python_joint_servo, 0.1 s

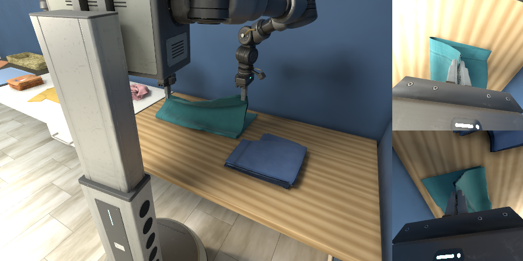R joints 84 35 -116 98 -61 -13 70, 512 -275 982, 8 -1 -100, -99 14 -8, 3. L joints 76 15 -115 77 -59 -7 55, 526 158 914, 0 0 -100, 99 -14 0, 4. Torso joints 939. Base. Camera -551 -500 1460, 77 35 -53, 41 -91 -1
right.servo_j([1.474, 0.605, -2.017, 1.705, -1.057, -0.220, 1.217])
right.gripper.move(0.003)
left.servo_j([1.328, 0.263, -2.012, 1.338, -1.029, -0.114, 0.956])
left.gripper.move(0.004)
torso.move(0.939)
base.move(0.000, 0.000, 0.000)

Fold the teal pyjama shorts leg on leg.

right.servo_j([1.434, 0.583, -2.024, 1.598, -0.997, -0.225, 1.139])
left.servo_j([1.315, 0.241, -2.021, 1.273, -1.013, -0.096, 0.924])
base.move(0.000, 0.000, 0.001)
